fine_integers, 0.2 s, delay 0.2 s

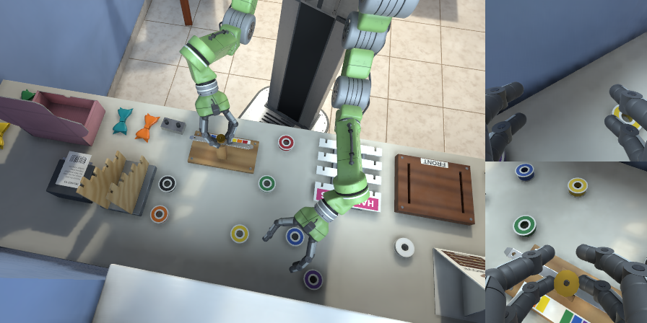R 494 -4 163, 37 51 -77, 81 -59 0, 21, tips 18 -19 147, 18 18 146, -18 19 147, -18 -19 147. L 663 315 132, 84 -23 -50, -26 -97 0, 87, tips 18 52 147, 18 -52 147, -18 -51 147, -18 51 147. Base. Camera 794 267 1013, -30 -20 -93, -56 83 1
49440,-388,16265,-24057,-12235,-8643,2073,1842,-1856,14666,1842,1817,14640,-1842,1885,14681,-1842,-1876,14660,66334,31524,13155,25907,-3450,14946,8730,1839,5180,14689,1842,-5150,14671,-1842,-5138,14676,-1842,5139,14684,0,0,0

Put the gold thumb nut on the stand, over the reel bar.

49472,-372,15521,-24060,-12248,-8636,2115,1842,-1874,14672,1842,1845,14650,-1842,-101,13956,-1842,22,13865,66342,31528,13151,25905,-3448,14947,8734,1839,5121,14633,1842,-5181,14669,-1842,-5170,14674,-1842,5173,14682,7,14,-1
